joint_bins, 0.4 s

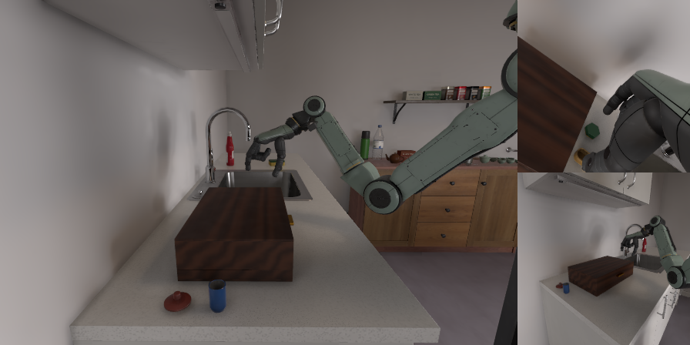R joints 40 35 107 32 -98 -24, 642 -293 158, 23 3 -97, 97 3 23, 48, tips 20 10 149, 20 102 150, 8 52 89, -13 49 80. Torso joints 620. Base. Camera 628 582 354, 3 -97 -23, -100 -3 0

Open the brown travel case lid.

129 105 158 150 137 79 107 128 128 128 128 128 128 128 128 128 128 128 128 128 128 128 128
